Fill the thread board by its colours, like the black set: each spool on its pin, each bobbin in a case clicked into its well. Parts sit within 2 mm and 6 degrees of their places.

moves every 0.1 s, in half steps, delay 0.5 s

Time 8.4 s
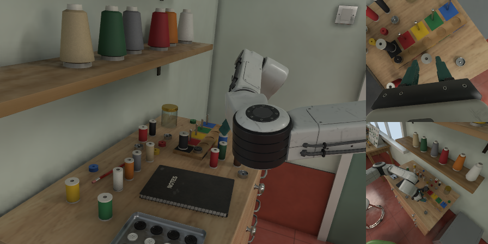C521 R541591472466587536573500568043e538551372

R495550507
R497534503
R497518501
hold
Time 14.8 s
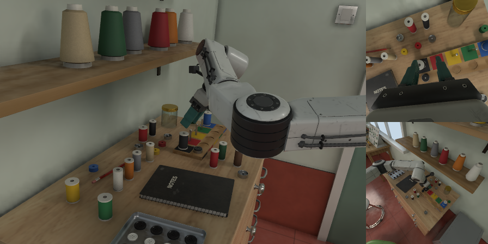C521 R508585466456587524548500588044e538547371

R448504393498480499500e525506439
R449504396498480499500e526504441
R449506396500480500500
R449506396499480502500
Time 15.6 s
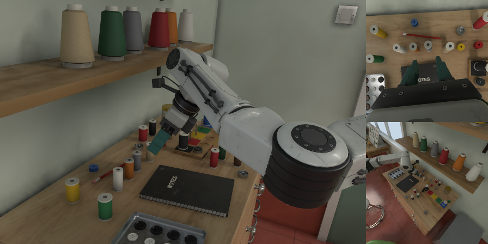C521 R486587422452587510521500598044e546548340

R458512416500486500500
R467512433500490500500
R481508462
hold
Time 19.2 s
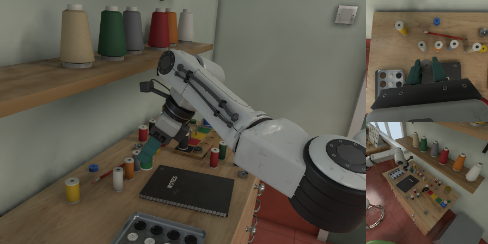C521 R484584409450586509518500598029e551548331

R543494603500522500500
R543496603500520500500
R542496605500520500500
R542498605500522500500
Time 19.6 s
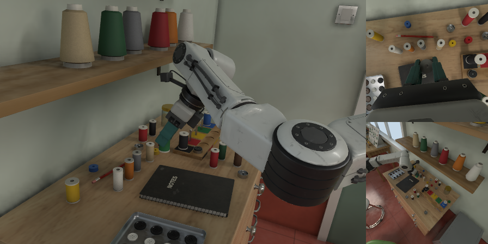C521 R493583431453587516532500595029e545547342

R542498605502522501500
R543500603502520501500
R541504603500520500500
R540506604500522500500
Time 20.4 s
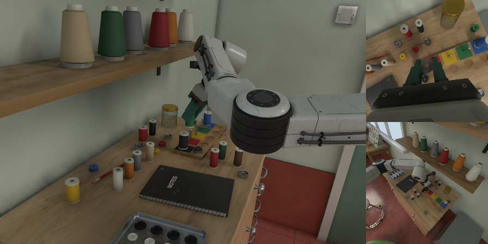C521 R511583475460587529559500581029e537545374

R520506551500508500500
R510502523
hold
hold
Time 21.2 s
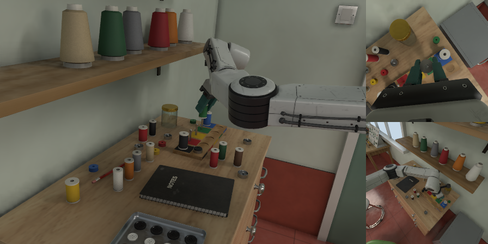C521 R522586505466587537574500568029e540545402

R500536500
R500546500
R500542500
R500530500
R500514500
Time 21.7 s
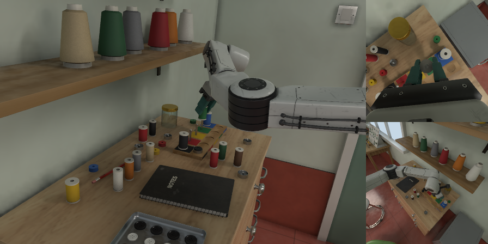C521 R522588505466587537574500568029e540546401

R500506500
hold
hold
R500502500500500500511
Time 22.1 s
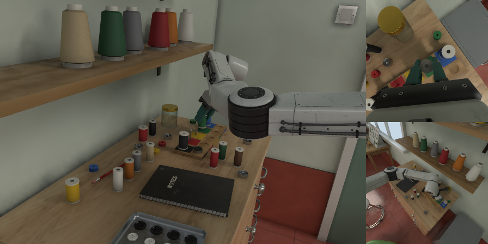C521 R522596505466587537574500568029e540551401

hold
hold
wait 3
R507486494
R514464482
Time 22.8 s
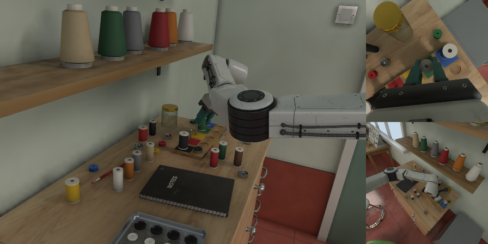C521 R522598505466586537574500568029e540552401

R512450464500496500500
R501454444502494501500
R485464425503490503500
R466476407503488503500e490488412
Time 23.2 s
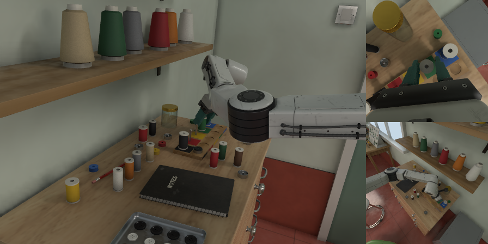C521 R522598505466587537574500568040e540552401

R455486398501488503500
R449492396501488503500
R447496397501486503500
R445498396503486503500
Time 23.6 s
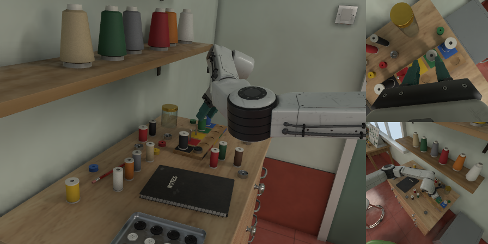C521 R524589496464586537572500570040e539549394

R442500397503488503500
R441500399503488503500
R438500402501486503500
R435502403501486503500
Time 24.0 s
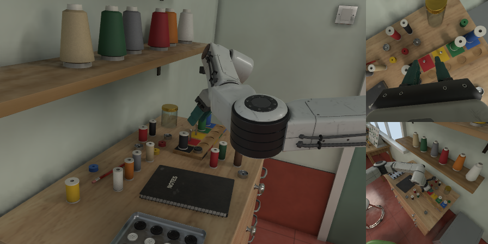C521 R514587475459584535565500576040e537548375

R433502404503488503500
R430504405502488505500
R428504406502486505500e526504446
R426506410501486503500e522500455
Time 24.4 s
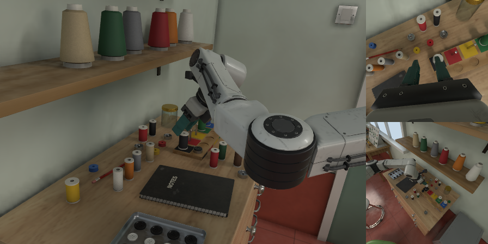C521 R502587453454583533558500582040e541550356

R423504413501486503500
R420504416502488505500
R417502417502488505500
R414502420502486505500
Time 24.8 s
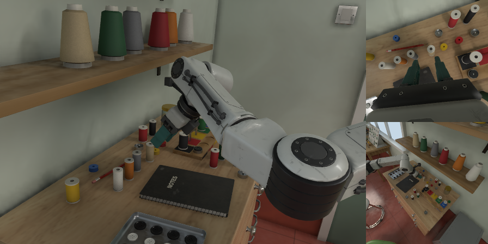C521 R488587433449581529550500587040e546552341

R412502424500486504500
R413506426500486504500
R420508436500490504500
R433510447501492503500
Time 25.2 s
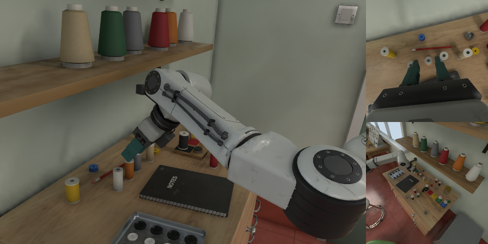C521 R471588415444579525541500591040e550553334

R456510465
R480504485
hold
hold
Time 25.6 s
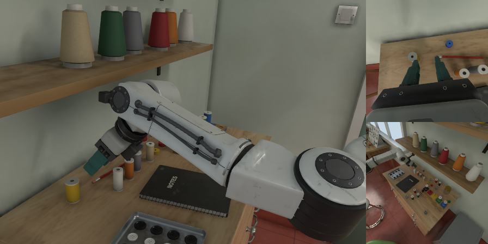C521 R453589399440577520532500595040e551554333

hold
R500500500
hold
R497514501
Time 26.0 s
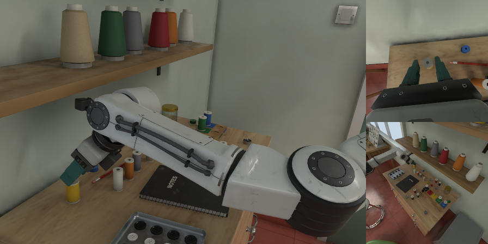C521 R445591393439577519530500595040e549554336

R492538503
R490550504e499522513
R490542504e497514512
R493526501
hold
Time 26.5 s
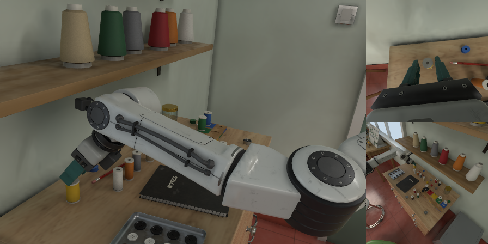C521 R445591393439577519530500595040e549554336

hold
hold
R500498500499500502486
hold
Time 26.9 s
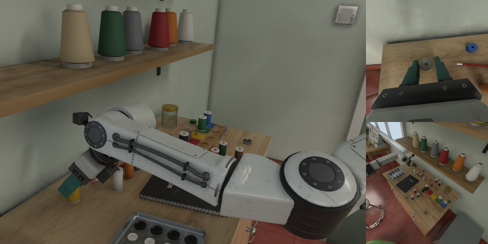C521 R443600394439577519530500595040e549558338

hold
hold
hold
hold
R515486500
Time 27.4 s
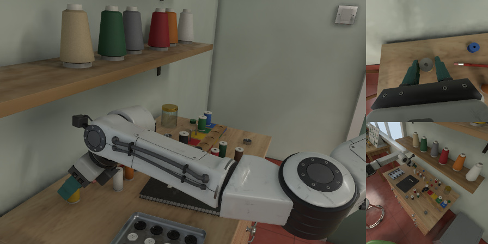C521 R443601394439577519530500595040e549558339

R536464502500500500496
R563446504500504500500
R585444508501508498500
R598450513501510498500
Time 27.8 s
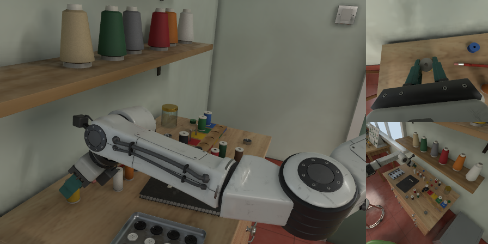C521 R443601394438576519530501595029e549558339

R600458525501512498500e533486449
R594468546500512500500
R582474570500512500500
R570482588501512498500
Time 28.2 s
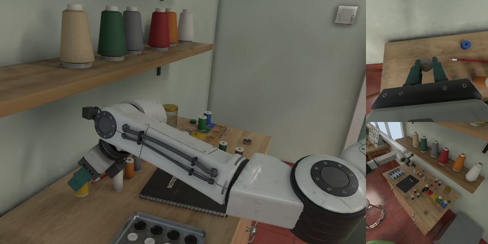C521 R450594394438576519531501595029e552557333

R562488598501512498500
R560492604500512500500
R557494605500512500500
R555496604500512500500
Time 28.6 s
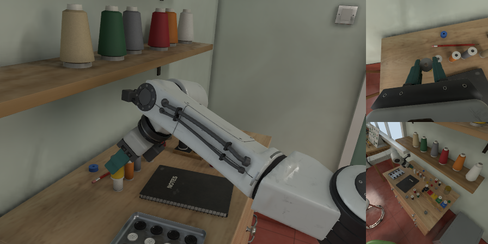C521 R470585399440576524538500592029e558554323

R555496604500512500500
R555496604500512500500
R554496606500512500500
R553498605501512498500
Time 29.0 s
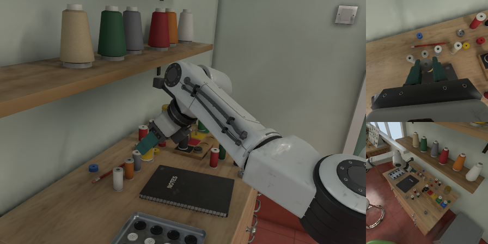C521 R483583419443576530546500589029e553553329

R550500606500512500500
R547500607500510500500
R547504607500510500500
R544506606500512500500
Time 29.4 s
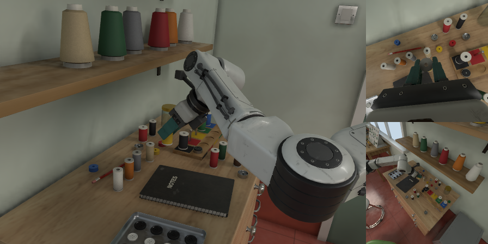C521 R495582440445576534553500585029e546551341

R539512606500512500500
R536514598500510500500
R532514582502508501500
R521508554
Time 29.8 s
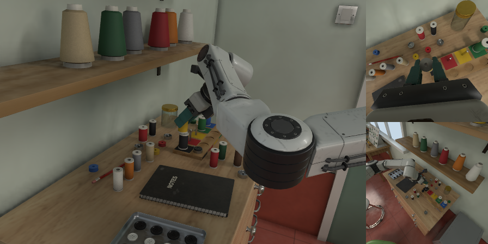C521 R505582463448577538560500580029e540550359

R509504525
hold
hold
hold
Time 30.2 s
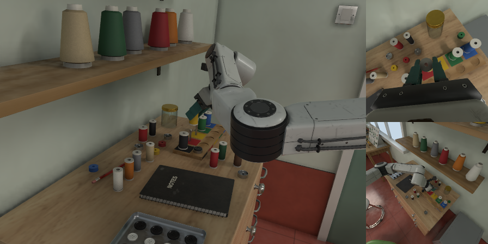C521 R514584485452577542566500575029e538550378

R501504496
R501512496e500498496
R501518496e501504498
R503522499e502510501
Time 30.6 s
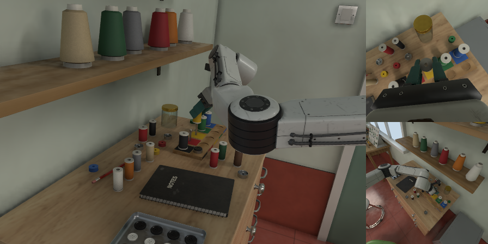C521 R516586492452576544567500574029e538551384

R502534501
R500544500
R500542500
R500532500
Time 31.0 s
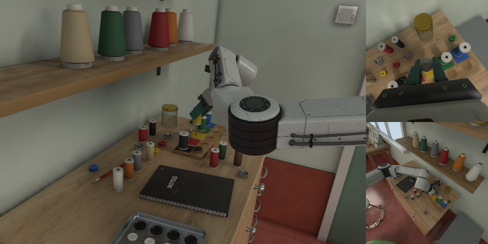C521 R517587491452576543567500574029e538551384

R500516500
hold
hold
R501502498498500499515
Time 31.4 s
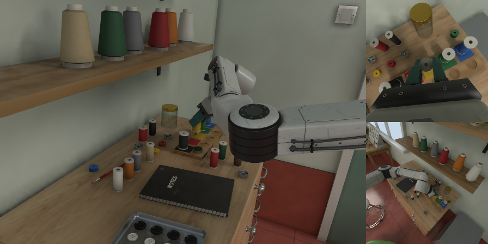C521 R517595491452576543567500574029e538555383

hold
hold
hold
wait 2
R499494504
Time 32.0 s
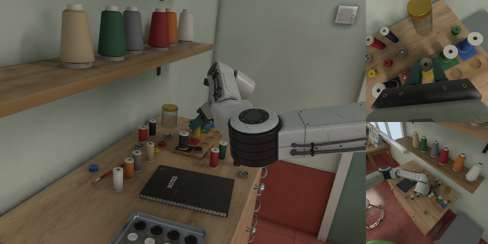C521 R517598491452576543567500574029e539557383

R487478510
R475460518502500501500
R462456515505502504500
R447462503508504507500
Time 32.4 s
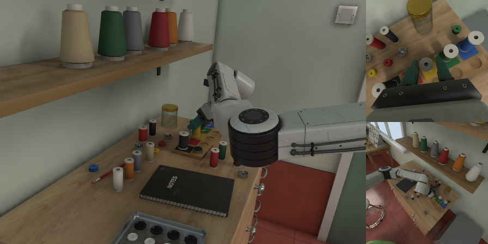C521 R517598491453577543567500574044e539557383

R429474484509504510500
R418482469512506513500
R412492456514506514500
R411498449514506514500
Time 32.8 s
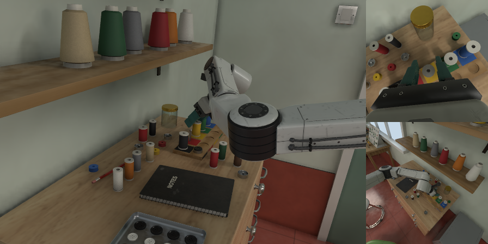C521 R513593494452576544568500574044e539554385

R415504449513506512500
R421508451513506512500
R431510457510504508500
R447510466506502507500
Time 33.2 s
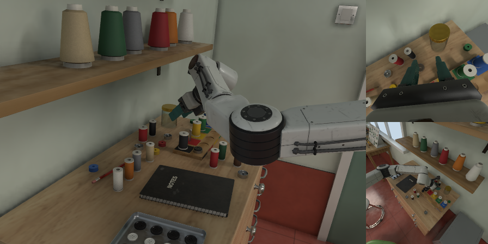C521 R498588490448569551570500571044e538554380

R471506482
R490504492
R498500499
hold
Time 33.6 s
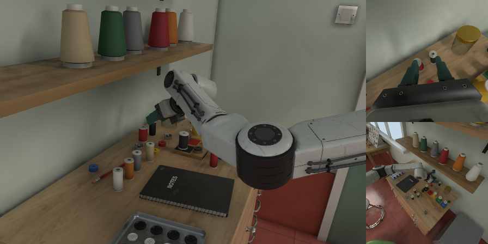C521 R481589479445560559573500568044e540559368

hold
R494524509
R489548517502502501500
R489552517
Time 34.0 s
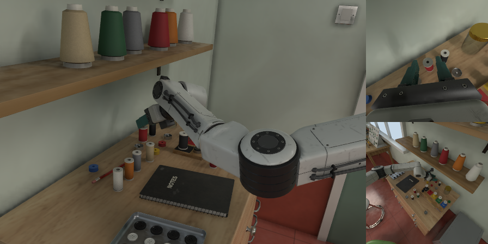C521 R475590476444557560573500568044e541561365

R492534510500500500500
R496516505
hold
R500500500
